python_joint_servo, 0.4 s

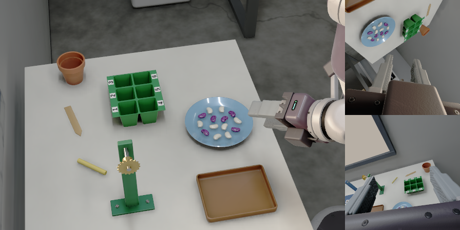R joints -9 -6 59 107 -48 -60 -156, 448 15 412, 61 74 -29, 73 -67 -16, 94. L joints 71 23 83 99 -67 -65 94, 286 273 188, 83 -14 -53, 53 45 72, 36. Torso joints 876. Camera 17 929 926, 40 -56 -73, -82 -57 -2
right.servo_j([-0.149, -0.097, 1.036, 1.873, -0.831, -1.039, -2.720])
right.gripper.move(0.094)
left.servo_j([1.245, 0.407, 1.444, 1.736, -1.174, -1.134, 1.637])
left.gripper.move(0.036)
torso.move(0.876)

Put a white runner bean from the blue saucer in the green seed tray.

right.servo_j([-0.148, -0.093, 1.038, 1.871, -0.833, -1.043, -2.722])
left.servo_j([0.774, 0.220, 1.481, 1.689, -0.914, -0.897, 1.227])
torso.move(0.877)
